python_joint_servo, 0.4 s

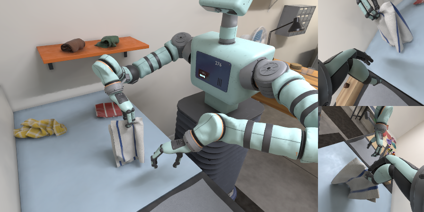R joints 68 24 -30 84 115 -110 0, 505 -1 996, 0 1 -100, -7 100 1, 0, tips 14 35 102, 17 48 104, 4 48 104. L joints 62 79 -65 130 56 -53 69, 464 179 933, 15 -9 -98, -85 49 -17, 50, tips 12 -8 104, 18 -71 106, 3 -71 105. Torso joints 235. Base. Camera 731 502 1414, -49 -69 -53, -82 57 3
right.servo_j([1.183, 0.420, -0.519, 1.475, 2.016, -1.925, -0.004])
right.gripper.move(0.000)
right.move_thumb(0.014, 0.035, 0.102)
right.move_index(0.017, 0.048, 0.104)
right.move_middle(0.004, 0.048, 0.104)
left.servo_j([1.077, 1.371, -1.136, 2.273, 0.975, -0.918, 1.209])
left.gripper.move(0.050)
left.move_thumb(0.012, -0.008, 0.104)
left.move_index(0.018, -0.071, 0.106)
left.move_middle(0.003, -0.071, 0.105)
torso.move(0.235)
base.move(0.000, 0.000, 0.000)

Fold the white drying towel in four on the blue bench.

right.move_thumb(0.015, 0.045, 0.098)
right.move_index(0.017, 0.041, 0.102)
right.move_middle(0.004, 0.046, 0.103)
left.move_middle(0.003, -0.070, 0.105)
